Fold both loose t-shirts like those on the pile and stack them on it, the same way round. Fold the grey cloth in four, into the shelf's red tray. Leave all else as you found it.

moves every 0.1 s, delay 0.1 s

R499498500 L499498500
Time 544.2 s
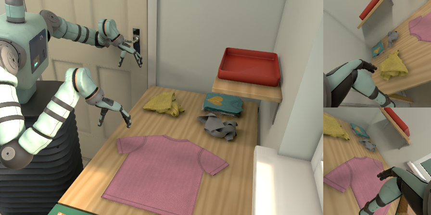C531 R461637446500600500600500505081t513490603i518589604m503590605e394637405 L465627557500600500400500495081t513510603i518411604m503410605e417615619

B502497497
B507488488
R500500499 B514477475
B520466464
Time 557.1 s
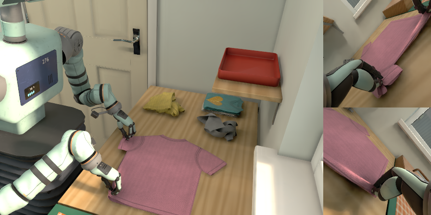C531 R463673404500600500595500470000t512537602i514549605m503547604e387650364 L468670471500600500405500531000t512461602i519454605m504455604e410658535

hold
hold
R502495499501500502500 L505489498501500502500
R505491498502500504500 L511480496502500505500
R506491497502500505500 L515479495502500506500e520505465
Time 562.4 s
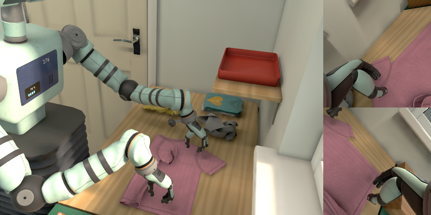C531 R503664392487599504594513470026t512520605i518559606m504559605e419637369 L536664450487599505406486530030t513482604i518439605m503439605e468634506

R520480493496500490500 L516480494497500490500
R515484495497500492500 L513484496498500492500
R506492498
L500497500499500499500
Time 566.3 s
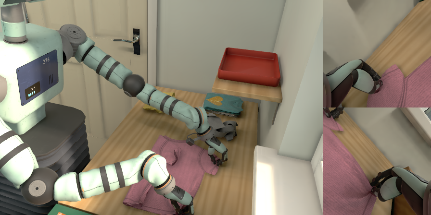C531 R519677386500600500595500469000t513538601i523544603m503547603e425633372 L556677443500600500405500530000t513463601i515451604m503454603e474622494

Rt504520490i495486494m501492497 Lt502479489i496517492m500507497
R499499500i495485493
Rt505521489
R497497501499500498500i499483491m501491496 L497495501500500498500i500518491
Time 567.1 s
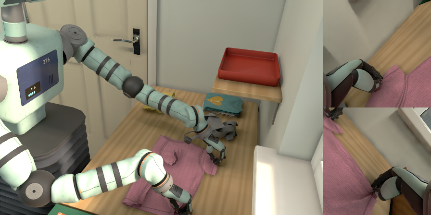C531 R518676387503600499595496470000t511538602i519545604m504547604e423635371 L554675443503600499405503530000t513460601i518453605m503454604e473626498

R496493501 L494491502499500498500
R497495501500500499500m500490496 L496493501
L498497501m501508496
Li498517492
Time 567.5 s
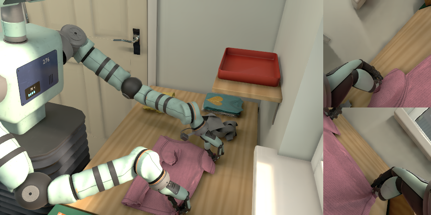C531 R517673387507600498595493470000t511538602i519545604m504547604e421636370 L552672444506600498405507530000t512459601i519454604m503453604e471629501

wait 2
Li499518491
L498498501m500509496
L498497501
hold
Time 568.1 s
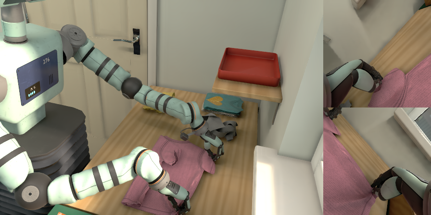C531 R517673387507600498595493470000t510538602i519545604m504547605e421636370 L552672444506600498405506530000t512459601i518454605m504453604e471629501

Li498518491
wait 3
Lt505481489
hold
Lt505480489
hold
L498498501500500499500
R498497501499500498500e499498497 L495493502499500497500m501510496
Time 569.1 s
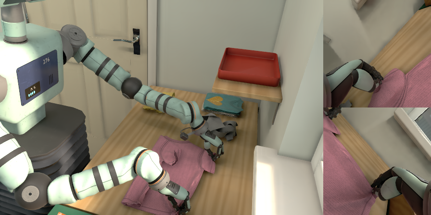C531 R517673387507600498595493470000t510538602i519545604m504547605e421636370 L552671444506600498405506530000t511459601i519455605m503453604e471629501

R495494502498500495500 L491485503498500495500
R493491502497500493500 L486480504498500494500e494510517
R492491503498500492500 L483480505498500493500i498517491
R492493503498500492500 L483483506498500492500
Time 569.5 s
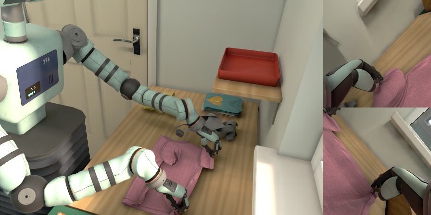C531 R516672387513599495594486470000t510538602i519545604m504547605e419637368 L549666445513599496406514530000t511459601i519455605m503453605e469633507

R492494502497500493500 L481485506497500493500
R491495503497500493500i498483491 L480487507497500493500
R490496503498500493500 L479489507498500493500i499518491
R490496503498500493500 L478491507498500493500
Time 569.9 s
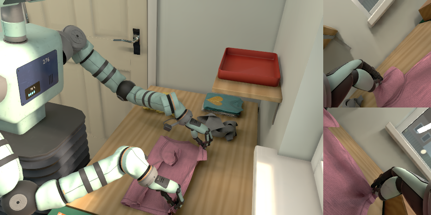C531 R513669388524597492592474470000t510538602i518545604m504547605e413641367 L541660447525597492408526529000t510459601i517455605m503453605e463639514

R490497504497500493500 L478493507498501493500
R490498503497500493500 L478495507497501493500m501511495
R491498503498500492500 L478498508497500493500t506479489
R491500503498500492500 L478500508498500493500e482510515
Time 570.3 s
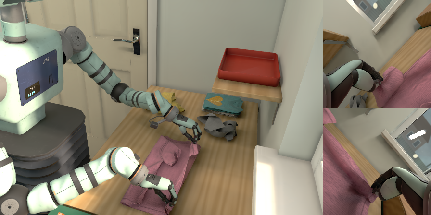C531 R509668390535593489589463472000t510538602i517545604m504547605e407644366 L532657450535593488412537529000t510459601i517456605m503453605e455645521

R490501503497500493500 L478502507498500493500t506479488e482508515
R491501503497500493500 L479504506498500493500t507479488i499517491e480509513
R492501502498500493500 L480505506498500493500m502512494e480508512
R492502502498500493500 L482507506498500492500t507479488e480508512
